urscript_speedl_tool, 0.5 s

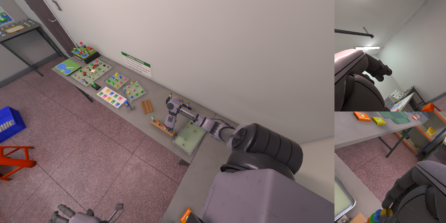R 36 818 326, 0 100 0, -33 0 -94, 8, tips 15 36 124, 22 60 125, 5 59 125, -11 41 63, -27 38 58. L -378 599 -125, -77 61 19, 58 79 -19, 96, tips 15 12 123, 26 -105 124, 5 -106 125, -16 -106 122, -40 -102 103. Base. Camera 983, 0 87 50, 100 0 0

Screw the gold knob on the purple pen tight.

speedl(in_tool([0.001, 0.000, 0.002, 0.01, 0.01, 1.57]), a=5) # right
rq_move(255) # right
set_thumb([0.000, -0.002, 0.000]) # right
set_index([-0.002, -0.003, -0.001]) # right
set_middle([0.000, 0.000, 0.000]) # right
set_ring([0.000, 0.000, -0.008]) # right
set_little([0.000, 0.000, -0.006]) # right
speedl(in_tool([0.000, 0.000, 0.000, 0.00, 0.00, 0.00]), a=5) # left
rq_move(0) # left
set_thumb([0.000, 0.000, 0.000]) # left
set_index([0.000, 0.000, 0.000]) # left
set_middle([0.000, 0.000, 0.000]) # left
set_ring([0.000, 0.000, 0.000]) # left
set_little([0.000, 0.000, 0.000]) # left
set_base([0.000, 0.000, 0.000])
